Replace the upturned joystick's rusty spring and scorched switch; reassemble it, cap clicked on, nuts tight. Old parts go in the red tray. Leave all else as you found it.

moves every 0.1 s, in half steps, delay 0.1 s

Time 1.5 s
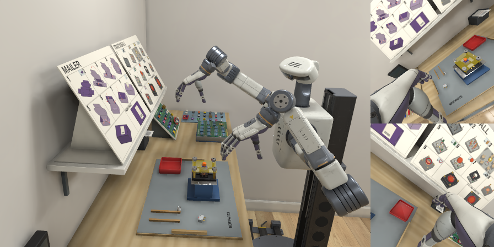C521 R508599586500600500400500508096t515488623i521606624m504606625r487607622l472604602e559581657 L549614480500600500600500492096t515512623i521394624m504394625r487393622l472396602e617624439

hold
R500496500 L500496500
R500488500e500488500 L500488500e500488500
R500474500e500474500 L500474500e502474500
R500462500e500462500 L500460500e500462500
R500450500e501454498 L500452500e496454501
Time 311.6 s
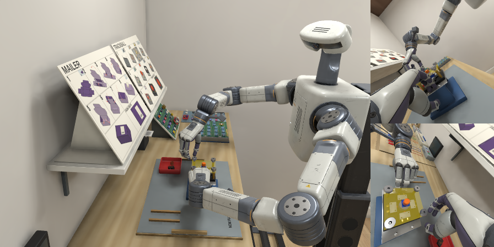C521 R508645539500600500425500433023t515527624i523565625m506565624r490540566l479539559e561606629 L520660504503581559495559419026t515474624i524432625m506434625r490460566l478461559e571617402

R511502468i500502501e487502483
R520502466i500501500
R521502460t508505500
R517502485t513508500 Lm499510498
R511500526t513515499 Lm499509499
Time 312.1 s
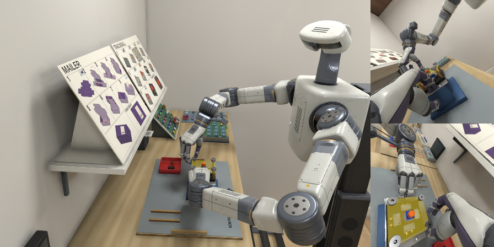C521 R511645530500600500425501434036t507516625i523566625m506567625r490540566l479539559e557606623 L520660504503581559494559419026t515474624i524432625m506435624r490460566l478461559e571617402

R502502541t506511498
Rt502506498
Rt498502499 Lm500512497
R496502499t496497501
Rt495495501
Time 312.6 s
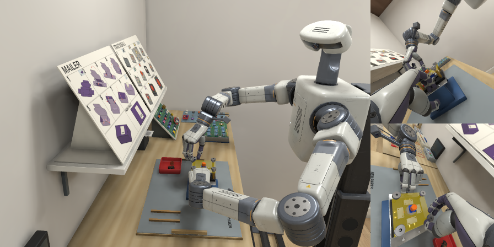C521 R512645535500600500425500434020t520532623i524567625m506567625r490540566l479539559e560606628 L520660503503581559494559419026t515474624i524432625m506433625r490460566l478461559e571617401

R502502493t495496501
R521502478t498498500
R533502475
R527502500
R509502527 Lm500511498
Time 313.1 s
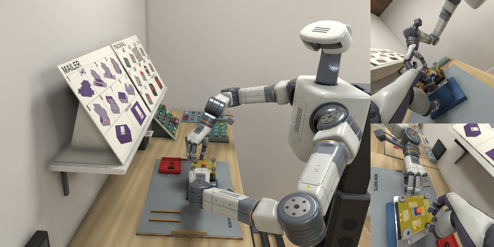C521 R517645531500600500425500434025t515527624i524567625m506567625r490540566l479539559e560607626 L520660503503581559495559420027t515474624i524432625m506433625r490460566l478461559e571617402

R487502538
R471504542500500500500
R463506550m498492498
R465506542m498488497
R459506516i498492499m499490498 Lm499513496
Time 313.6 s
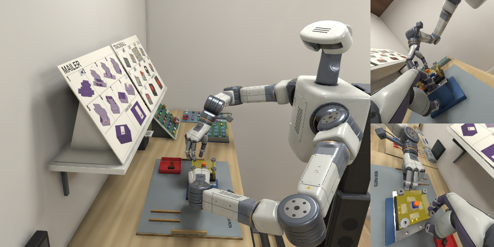C521 R514645538500600499426499433031t515527624i526574626m507573627r490540566l479539559e564606632 L520660503503580559495559420027t515474624i524432625m507431626r490460566l478461559e571617401

R460504481i498488498m500499500e475494473 Lm499513496
R469502458
R485502454i500499500m501503501 Lm500511498
R505502464i500502500
R517500469m500501500 Lm500512498
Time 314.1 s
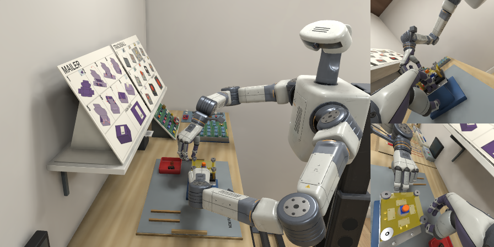C521 R507645535500600500425500433024t514526624i524565625m506566625r490540566l479539559e559605626 L520660503503581559495559420027t515474624i524432625m506432625r490460566l478461559e571617402

R521502462t506503500i500501500
R528502462t511505501
R541500482t514512500 Lm499510499
R542500512t509513499 Lm499510499
R529502536t500503499 Lm499511498
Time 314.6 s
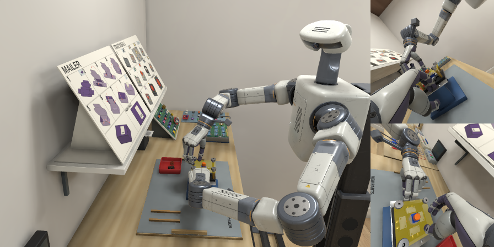C521 R514645528500600500426500433027t516525625i524567625m506567625r490540566l479539559e558607623 L520660503503581559495559420027t515474624i524432625m507432625r490460566l478461559e571617402

R511502543t497499500
R487502538t496497500
R468504539
R463506550m498492498 Lm500512497
R465506544m498488497
